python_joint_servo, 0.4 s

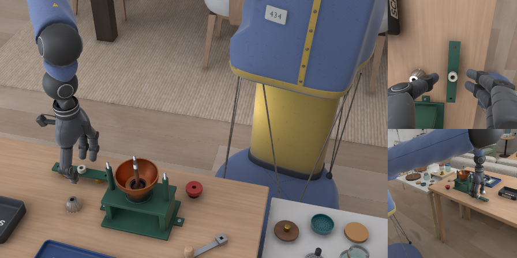R joints 122 53 -130 112 -71 12 -46, 696 -390 51, 0 0 -100, -98 -18 0, 59, tips 0 -42 177, 15 40 178, -15 39 178. Torso joints 526. Camera 1332 227 925, -68 -31 -67, -41 91 0
arm.servo_j([2.123, 0.924, -2.261, 1.958, -1.233, 0.209, -0.795])
arm.gripper.move(0.059)
arm.move_thumb(0.000, -0.042, 0.177)
arm.move_index(0.015, 0.040, 0.178)
arm.move_middle(-0.015, 0.039, 0.178)
torso.move(0.526)

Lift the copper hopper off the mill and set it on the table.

arm.servo_j([2.217, 0.890, -2.228, 1.954, -1.305, 0.312, -0.777])
arm.gripper.move(0.112)
arm.move_thumb(0.000, -0.068, 0.177)
arm.move_index(0.015, 0.066, 0.179)
arm.move_middle(-0.015, 0.066, 0.178)
